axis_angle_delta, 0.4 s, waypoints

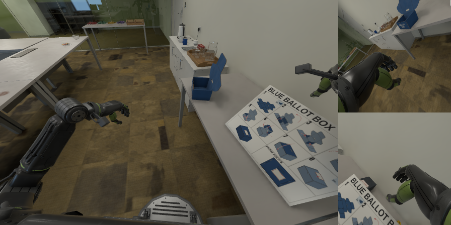R 479 -520 346, 42 -40 -81, 58 -57 58, 54, tips 15 12 124, 21 81 125, 4 82 126, -12 82 122, -28 83 109. L 453 252 149, 18 -7 -98, -89 42 -19, 31, tips 15 -24 124, 21 -70 125, 4 -71 125, -13 -71 122, -28 -73 109. Base. Head 3 46. Camera 99 2 572, 69 4 -72, 6 -100 0

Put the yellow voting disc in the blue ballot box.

right position: 0.1 0.1 0.0; rotation: -0.72 0.51 0.46 0.1; gripper: 5.4; thumb: 0.0 0.0 0.0; index: 0.0 0.1 0.0; middle: 0.0 0.0 0.0; ring: 0.0 0.0 0.0
left position: 0.1 0.1 -0.1; rotation: -0.50 0.86 0.06 0.2; gripper: 3.1; thumb: 0.0 -0.1 0.0; index: 0.0 0.0 0.0; middle: 0.0 0.1 0.0; ring: 0.0 0.0 0.0; little: 0.0 0.0 0.0
base: -2.2 -4.3 4.1
